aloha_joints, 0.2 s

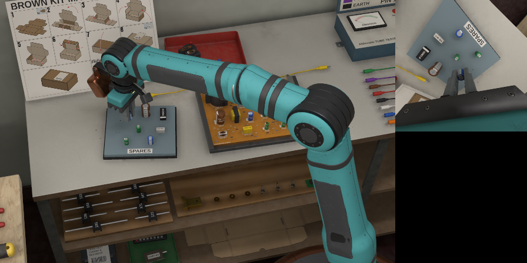R joints -49 14 91 0 75 -2, 538 551 879, 0 0 -100, -77 63 0, 14. Camera -687 559 2287, 62 -10 -77, -16 -99 1
[-0.856, 0.239, 1.597, 0.002, 1.301, -0.031, 0.13]

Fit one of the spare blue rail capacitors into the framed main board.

[-0.790, 0.184, 1.644, 0.002, 1.309, 0.343, 0.00]
